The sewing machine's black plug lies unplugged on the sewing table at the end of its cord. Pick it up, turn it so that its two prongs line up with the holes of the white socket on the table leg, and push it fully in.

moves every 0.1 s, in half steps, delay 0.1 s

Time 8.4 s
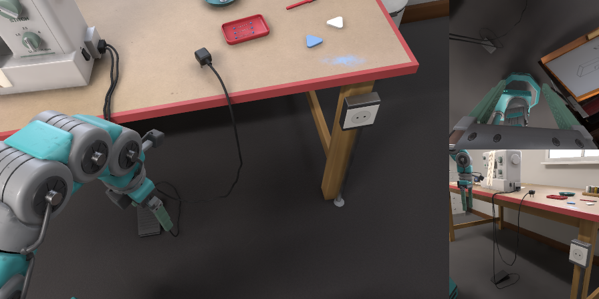C555 R442668327500600500579500438080e415599273

hold
R502492507503502497500
R505478521507504493500
R509466541511508488500
R514456556516512485500
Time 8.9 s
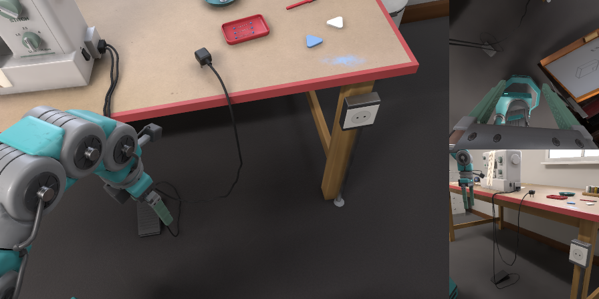C555 R443664331505600504576499436080e412598275

R518450569519514482500
R520448578520514481500
R520452584520516478500
R520452587523516478500
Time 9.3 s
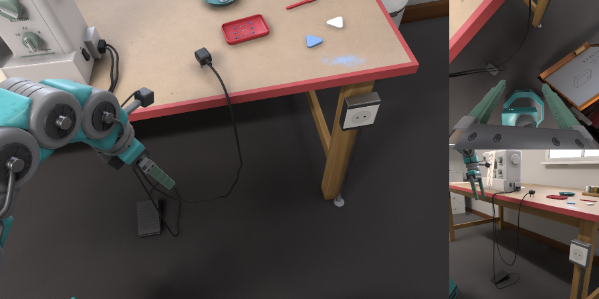C555 R447653348520597516569498427080e406595284

R522454588523516478500
R523460590523516478500
R524464592523516478500
R522466591523516478500
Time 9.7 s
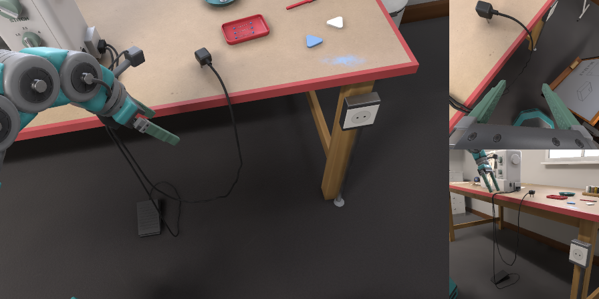C555 R451644368538588528559500419080e399596296

R524468592523514478500
R524472592523514478500
R524478592520514481500
R522482591514510485500
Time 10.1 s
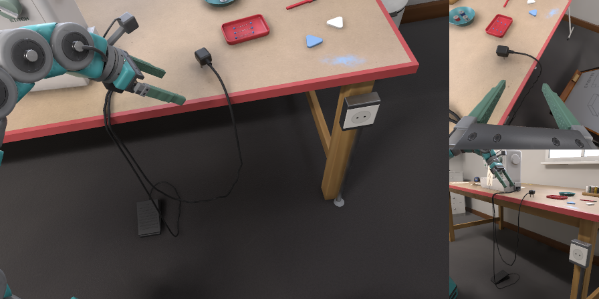C555 R455638389554576535550505414080e395600310

R520492584508504491500
R517498573
R514500556
R510500539
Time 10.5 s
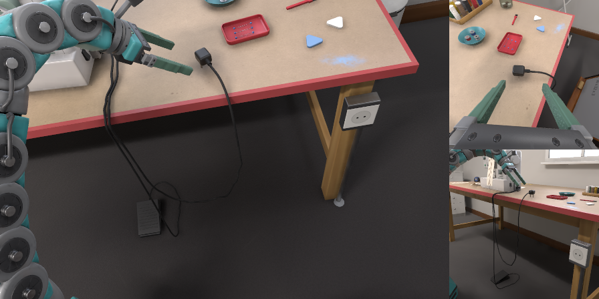C555 R459637406557573536549505413080e398606326

R505502521
hold
R500496497
hold
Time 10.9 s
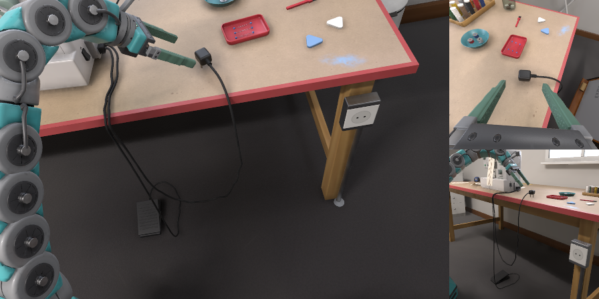C555 R459638409557573537549506413080e399607329

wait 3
R501496496
hold
R500496497
hold
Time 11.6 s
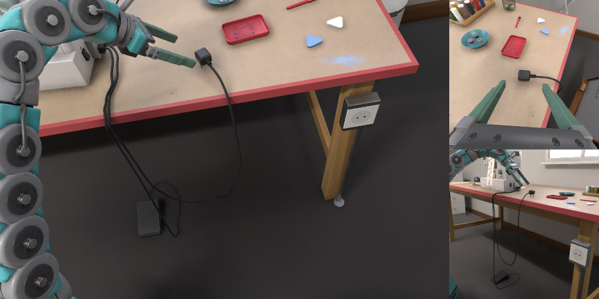C555 R459637409557573537549506413080e399607329

hold
R509504502499500501478
R517512508494500503500
R523524513493500505500
R525530515492500503500
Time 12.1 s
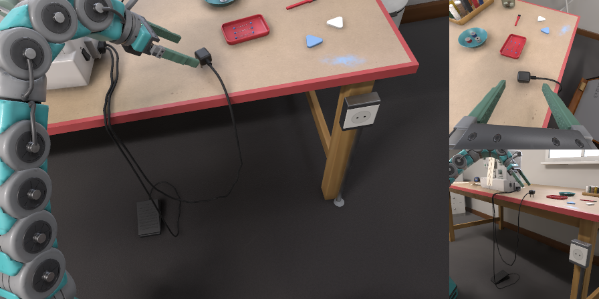C555 R462640410556575534549504413080e403610334

R523526510494500503500
R516518506
R511514502
R507508501
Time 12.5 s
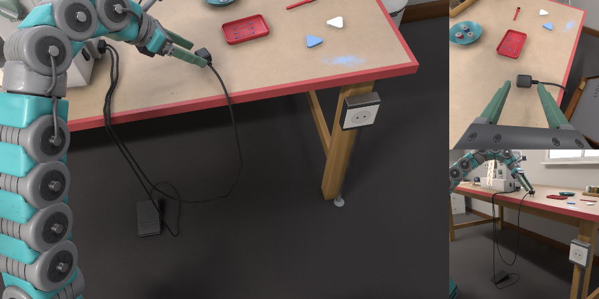C555 R466645413555577532549502413058e407613337

hold
hold
R501498499500498500460
R501498499500498500460
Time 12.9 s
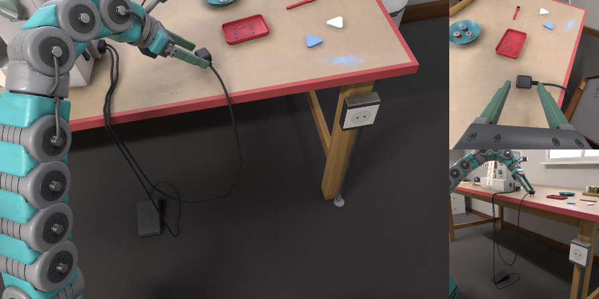C555 R467646413555577532549502413058e407613337

R499498499500500500460
hold
R500498497500500500460
R503498497500500500460
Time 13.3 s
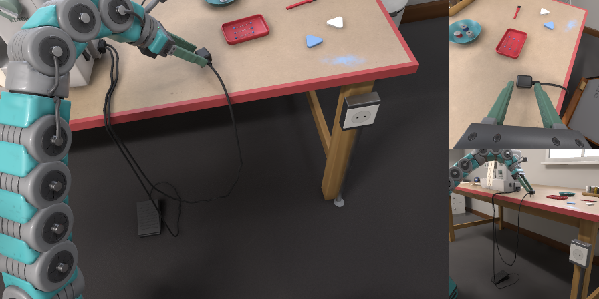C555 R466646413555577532549502413036e407613337

R501496499500500500464
hold
R500492497503500500500
R500482494506500500500
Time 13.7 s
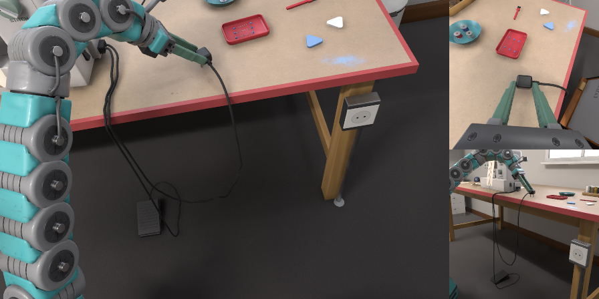C555 R467645413555577533549502413035e407613337

R501468487510500501500
R503460479517500502500
R502464477520500502500
R498480485
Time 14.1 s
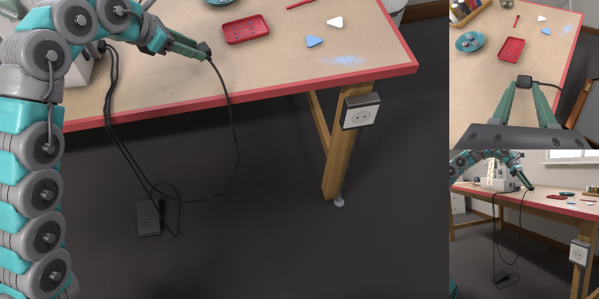C555 R467638409554574541549512414035e406608329

hold
hold
hold
hold
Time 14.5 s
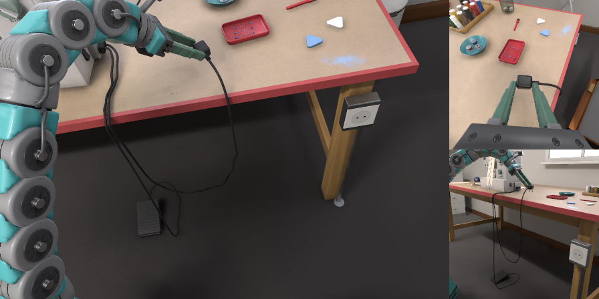C555 R467638409554573541549513414035e406607328

hold
hold
hold
hold
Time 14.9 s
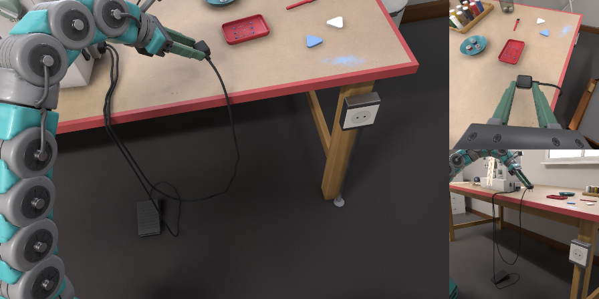C555 R467638409554573541549513414035e406607328

hold
hold
hold
hold
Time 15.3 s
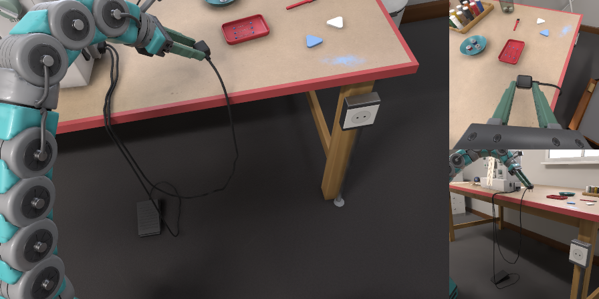C555 R467638409554573541549513414035e406607328

hold
hold
hold
hold
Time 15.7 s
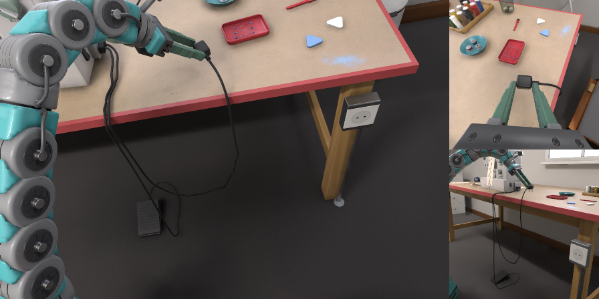C555 R467638409554573541549513414035e406607328

hold
hold
hold
R509490481506500503500
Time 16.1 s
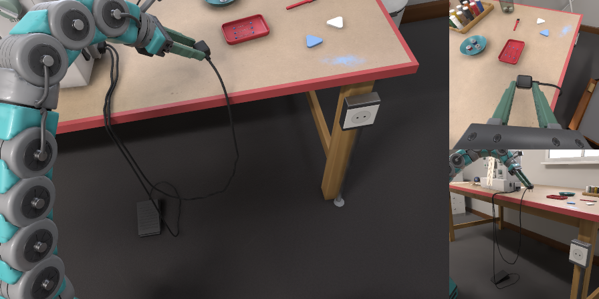C555 R467638409554573541549513414035e406607328

R521482462513502504500
R534478442519504506500
R544480435523504508500
R558488425524506509500
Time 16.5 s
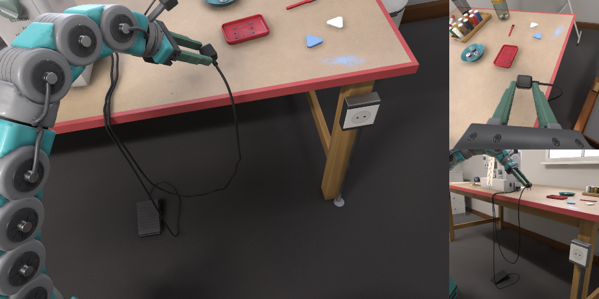C555 R474634399552570550546526415035e409602312

R569500422526506510500
R575512428529506510500
R577526437529506510500e559514410
R577534446529506510500e563524420
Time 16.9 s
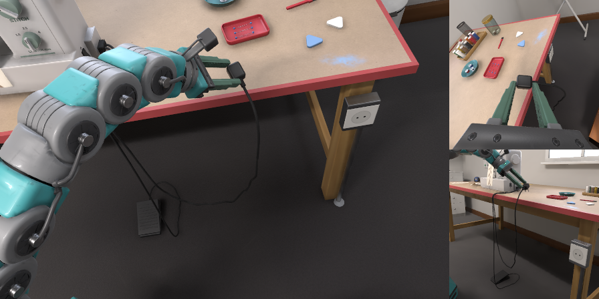C555 R490637384549562561539547421035e420602291

R580544454527508509500e567534431
R583552460529508507500e570542439
R579556467530506509500
R580558473529506510500
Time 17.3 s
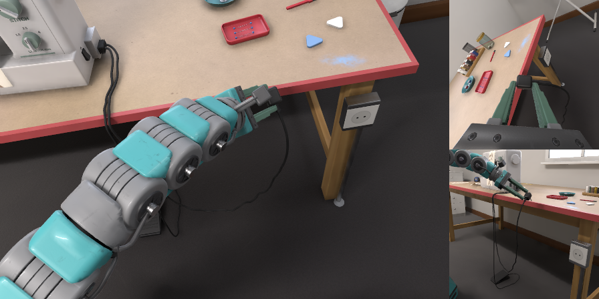C555 R508649376547551572532566432035e436611278

R577564481529506510500
R576568488527508509500
R578568493529508507500
R576568497530506509500
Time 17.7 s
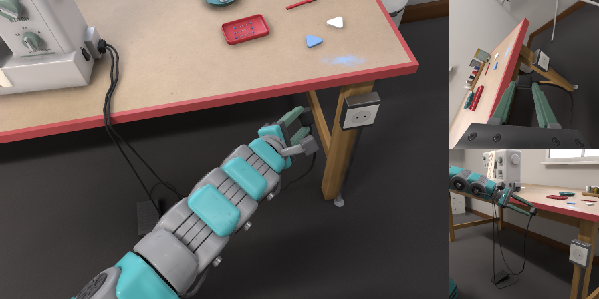C555 R525664373547539579523581446035e453628271

R572568501529506510500
R557554503521506506500
R537538507516506504500
R528528505511504502500
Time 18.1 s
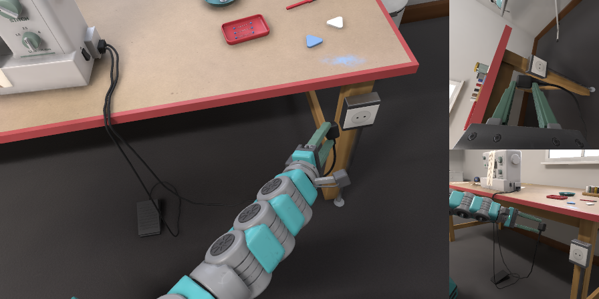C555 R538676374548527583516591461035e464649269

R527530506510502504500
R527530506512502505500
R527532509513504504500
R529530510513504504500
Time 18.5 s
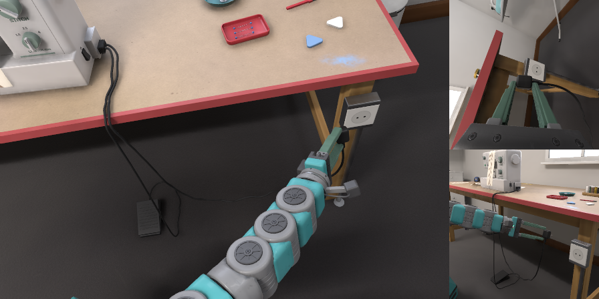C555 R544683376549522584512594468035e468655273

R529528510513502504500
R529528510513502504500
R539536514517504505500
R550550522521506506500
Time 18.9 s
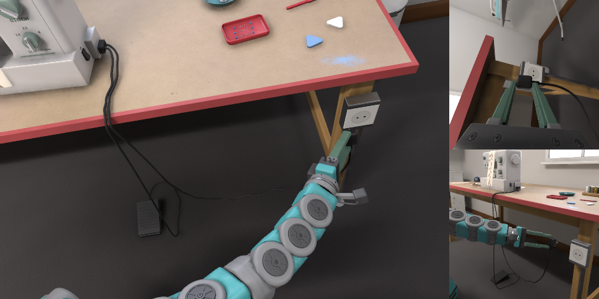C555 R551691379550515585508597478035e473662279

R555554529524506506500
R548548536523506508500e526560575
R541536535521506506500e523554573
R528524531517504505500e518542560
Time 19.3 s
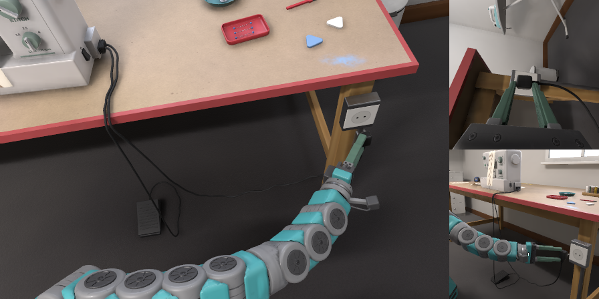C555 R562703386553505585502600493035e479675295

R518512525511504502500e510526542
R509504517507502501500e508514527
R505500507504502501500e505508515
hold
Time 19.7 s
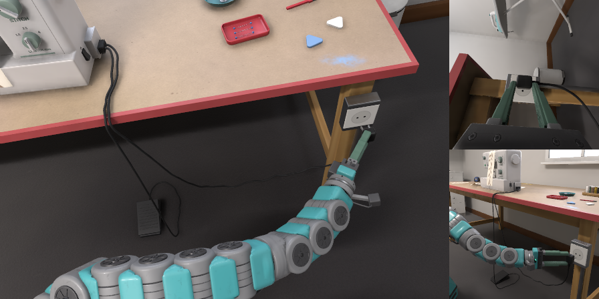C555 R565705390554500584500600499035e481678301

R499498501
hold
hold
hold
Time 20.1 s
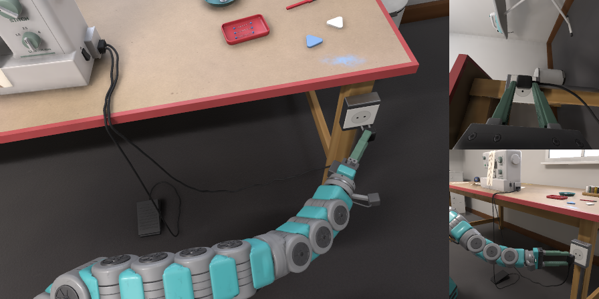C555 R565705390554500584500600499035e481678301

hold
hold
hold
hold
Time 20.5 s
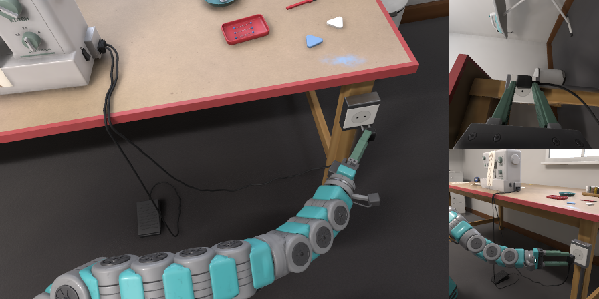C555 R565705390554500584500600499035e481678301

hold
hold
R498498514501502501500e499500516
R494498527501506501500e494498527
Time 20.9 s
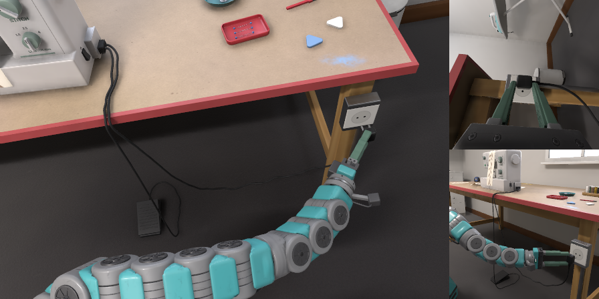C555 R565705391555500584500600500035e481678302

R493498529e494498527
R495498523e498500523
R496498516e501500517
R498498511e502500513
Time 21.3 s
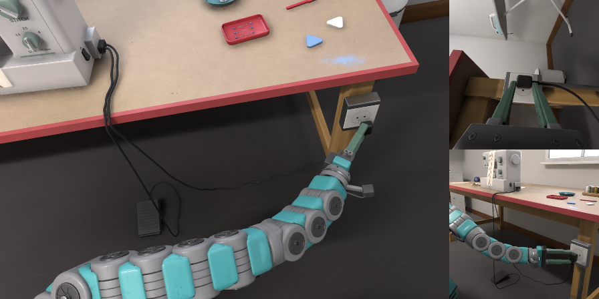C555 R564705397556501583499600500035e480677306

R498496511e502500513
R499498510
R498496509
hold
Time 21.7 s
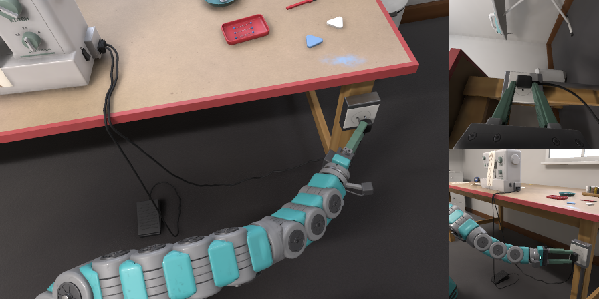C555 R564705397556501583499600500035e480677307

hold
R499498507
hold
hold
